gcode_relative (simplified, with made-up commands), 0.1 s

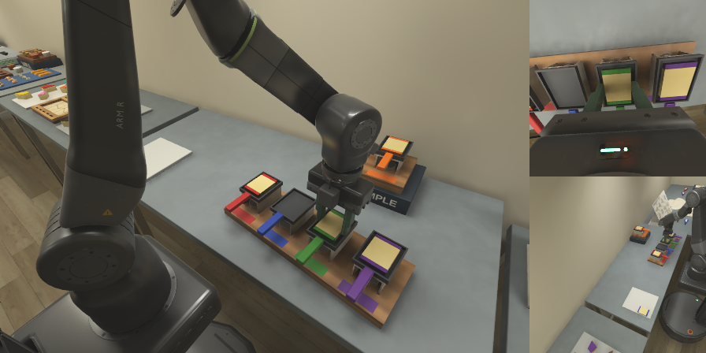R 393 -260 91, 0 0 -100, -12 -99 0, 49. Base. Camera 26 -385 512, 60 50 -62, 60 -80 -5

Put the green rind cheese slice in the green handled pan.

G91 G1 X0.0 Y0.0 Z0.0 A0.0 B0.0 C0.0 S62.3
